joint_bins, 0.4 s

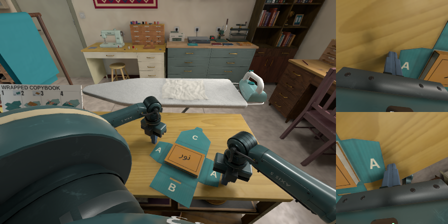R joints 67 -1 -89 75 -112 88 54, 415 75 12, -2 -3 -100, 38 -92 2, 0. L joints 1 58 -7 107 -121 96 30, 357 413 12, -4 -1 -100, 21 -98 0, 0. Torso joints 418. Base. Head 44 38. Camera 90 59 538, 56 55 -62, 70 -72 0

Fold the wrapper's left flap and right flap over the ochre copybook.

128 124 127 128 125 127 133 0 132 126 125 135 125 131 136 3 128 128 128 128 128 128
